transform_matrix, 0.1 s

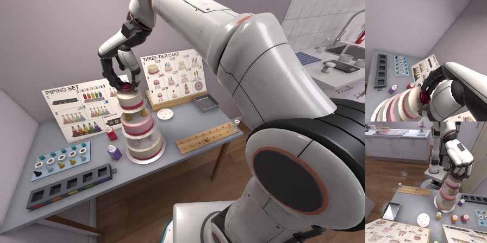R 471 333 1193, 2 2 -100, 32 95 3, 34, tips 21 39 176, 34 94 177, 9 94 178, -14 61 79, -31 60 72. Base. Camera 21 154 1459, 70 -3 -72, -5 -100 0
matrix: -0.948 0.319 0.017 0.471 0.319 0.947 0.024 0.333 -0.009 0.029 -1.000 1.193; gripper: 0.034; thumb: 0.021 0.039 0.176; index: 0.034 0.094 0.177; middle: 0.009 0.094 0.178; ring: -0.014 0.061 0.079; little: -0.031 0.060 0.072
base: 0.000 0.000 0.000

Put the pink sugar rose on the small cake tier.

thumb: 0.021 0.038 0.176; index: 0.034 0.095 0.177; middle: 0.009 0.095 0.178; ring: -0.015 0.060 0.079
